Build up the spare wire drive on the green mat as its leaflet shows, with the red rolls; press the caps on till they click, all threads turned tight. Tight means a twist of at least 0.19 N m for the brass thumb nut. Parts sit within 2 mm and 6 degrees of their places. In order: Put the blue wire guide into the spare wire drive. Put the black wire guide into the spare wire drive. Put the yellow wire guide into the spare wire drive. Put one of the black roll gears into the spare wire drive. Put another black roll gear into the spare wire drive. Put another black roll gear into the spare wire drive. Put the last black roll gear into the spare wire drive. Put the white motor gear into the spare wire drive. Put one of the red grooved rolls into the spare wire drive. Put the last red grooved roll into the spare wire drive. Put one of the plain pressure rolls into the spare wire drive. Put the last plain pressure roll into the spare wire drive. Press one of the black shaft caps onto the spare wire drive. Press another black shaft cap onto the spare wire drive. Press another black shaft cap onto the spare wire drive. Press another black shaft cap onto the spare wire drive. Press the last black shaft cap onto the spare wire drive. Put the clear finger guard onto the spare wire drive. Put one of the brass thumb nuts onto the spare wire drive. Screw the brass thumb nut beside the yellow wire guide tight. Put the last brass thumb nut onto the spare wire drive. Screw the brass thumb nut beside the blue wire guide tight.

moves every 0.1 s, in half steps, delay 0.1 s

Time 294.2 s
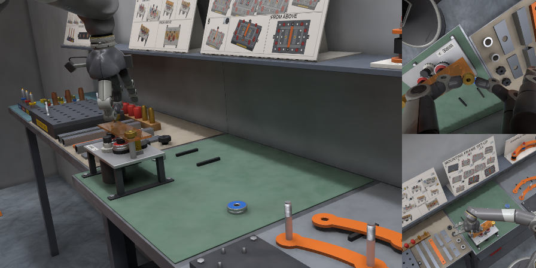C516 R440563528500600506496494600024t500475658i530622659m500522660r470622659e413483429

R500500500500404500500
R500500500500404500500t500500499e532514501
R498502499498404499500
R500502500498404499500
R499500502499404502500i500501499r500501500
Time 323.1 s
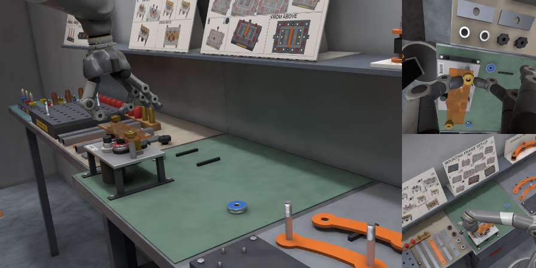C516 R440563528505600503579494561019t500477658i530613666m500519660r470613666e406482433

R503502500500500500500t500509496i500497502m500487494r500497502
R503502500500532500500
R501502498500572500500i500497502m500486493r500497502
R501502498500594500500t500510495i500497502m500485492r500497502e499502509
R501502498500600500500t500511495i500496502m500484492r500496502
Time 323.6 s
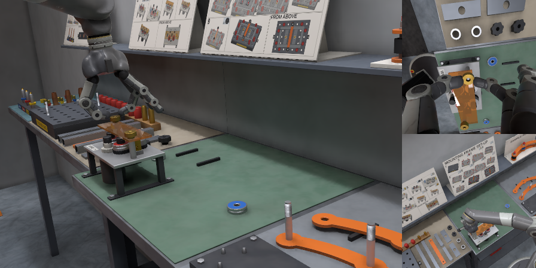C516 R440563528506600501595494529018t500477658i530609669m500519660r470609669e406482434

R501502498500602500500
R501502498498602499500t500512494i500496502m500483491r500496502
R501502498500602500500i500497502m500482490r500497502
R501502498500604500500i500496502r500496502
R501502498500604500500t500513493i500496502m500481489r500496502
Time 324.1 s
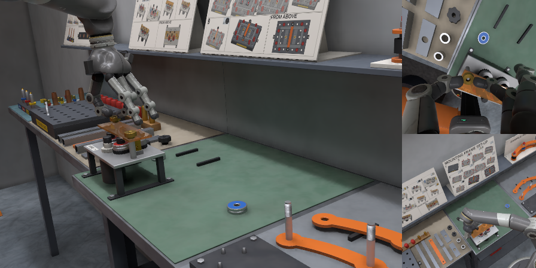C516 R440563527504600496577495437018t500477658i530604672m500518661r470604672e404483437

R501502498498604499500i500496502m500480489r500496502
R501502498498584499500t500514493i500496502m500479488r500496502
R501502498500550500500
R500502497500528500500t500514492i500496502m500479487r500496502
R501502498500524500500
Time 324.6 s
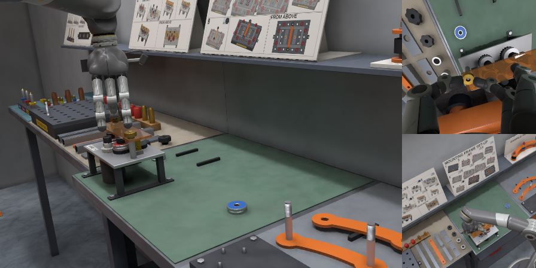C516 R440563527500600494516495401018t500477658i530598674m500518661r470598674e403484440

R501502498500524500500i500497501m500479488r500497502
R501502498500524500500t500514493i500498501m500480488
R501502498498524499500
R501502498498524499500
R501502498499524502500
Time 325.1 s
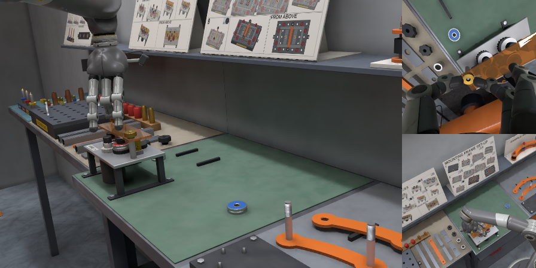C516 R440563527500600494495494400018t500477658i530595676m500519661r470595676e402484441

R498502499499524502500e508502499
R501502498500524500500
R501502498500522500500
R500502500500516500500
hold
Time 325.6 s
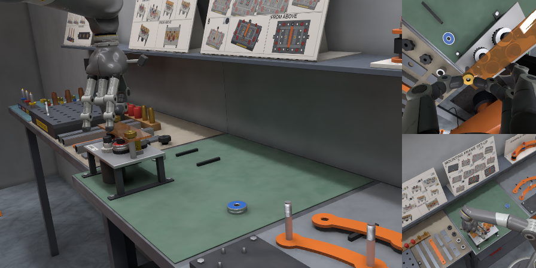C516 R440563527498600495474494404018t500477658i530595676m500519661r470595676e403484441

hold
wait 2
R498502499500510500500
R498502499500518500500
R501502498500518500500
R501504498499516502500
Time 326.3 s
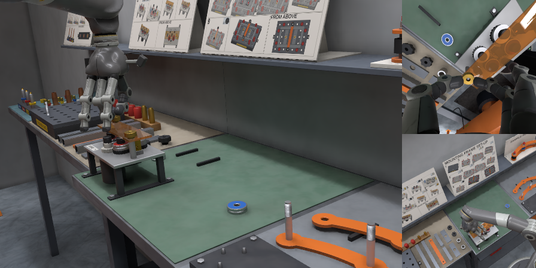C516 R440563527498600495467495406018t500477659i530595676m500519661r470595676e403484441

R501504498499512502500
hold
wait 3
Rt500507497m500489495
Rt500501500m500499500
Rt500498500m500501500
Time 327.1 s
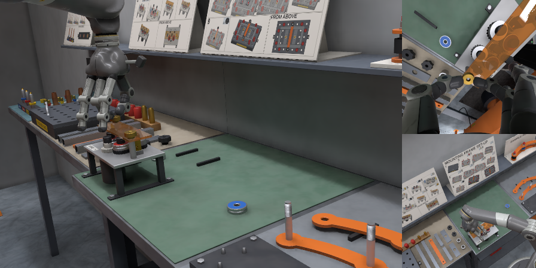C516 R440563527497600495460494409018t500477659i530595676m500519661r470595676e403484441

Rt500497500m500503500
Rt500495500m500505500
Rt500491501i500508496m500509500r500508496
Rt500486501i500519490m500515501r500517491
Rt500490501i500520488r500520488
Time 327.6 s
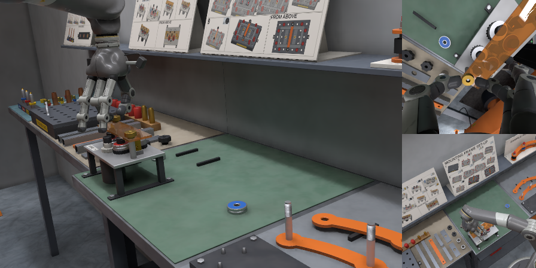C516 R440564527497600495459494409028t500472659i530596676m500523661r470596676e403484441

Ri500516489r500519487
Ri500511491m500503500
R500494500i500509493r500509493
R498484499i500506495r500505495
R494472491501500498500
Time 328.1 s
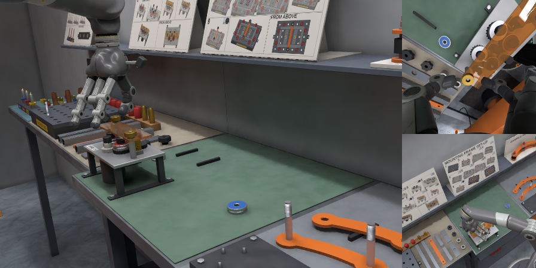C516 R440563527497600495459494409050t500462659i530621660m500536662r470621660e403484441

R489462475i500502499r500502498
R480452456501500498500
R473444438504500498500
R467438429504500498500
R466432428503500500500
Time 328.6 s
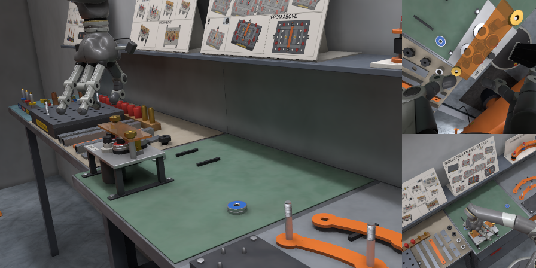C516 R436552518498600497459497409050t500462660i530624657m500536662r470625657e396478430

R470438436
R474450444500500500500
R479466458501500498500
R486480472
R493490485
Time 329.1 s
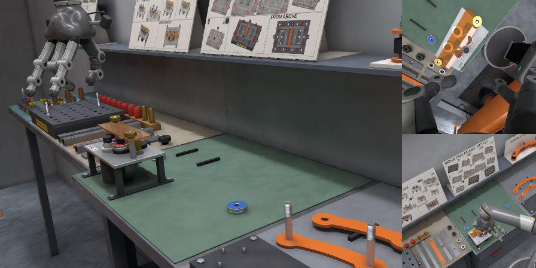C516 R428537502500600501459501409050t500462660i530624658m500536662r470625657e386473412

R498496496
hold
hold
hold
hold
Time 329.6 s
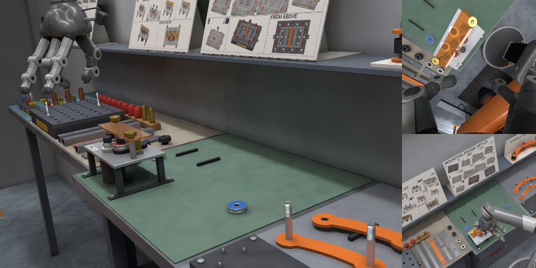C516 R427536500500600500459500409050t500462660i530624658m500536662r470625657e385473411

hold
hold
hold
hold
hold
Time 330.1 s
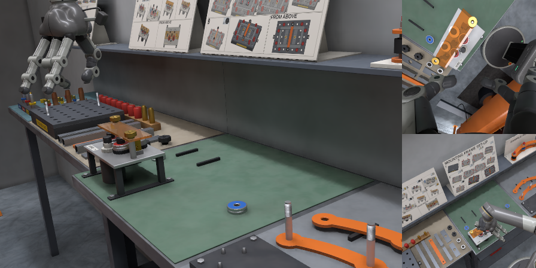C516 R427536500500600500459500409050t500462660i530624658m500536662r470625657e385473411

hold
hold
hold
hold
hold
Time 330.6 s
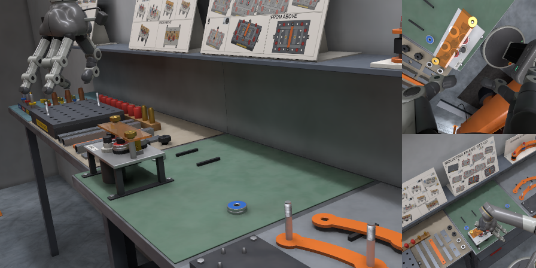C516 R427536500500600500459500409050t500462660i530624658m500536662r470625657e385473411

done
